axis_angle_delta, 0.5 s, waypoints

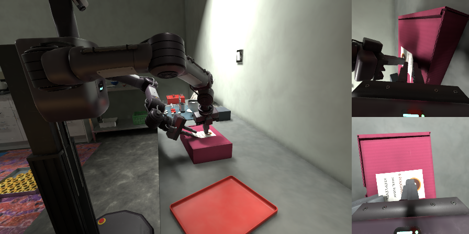R 584 15 89, 13 34 -93, 99 -2 14, 0. L 509 -10 96, 87 10 -49, -49 0 -87, 11. Base. Camera 306 -732 431, 16 94 -31, 98 -19 -6

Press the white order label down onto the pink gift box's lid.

right position: -1.6 -0.2 2.0; rotation: 0.69 0.72 -0.05 0.4
left position: -3.6 2.7 3.0; rotation: 0.87 0.49 0.00 0.3; gripper: 2.4
base: 0.0 0.0 0.0
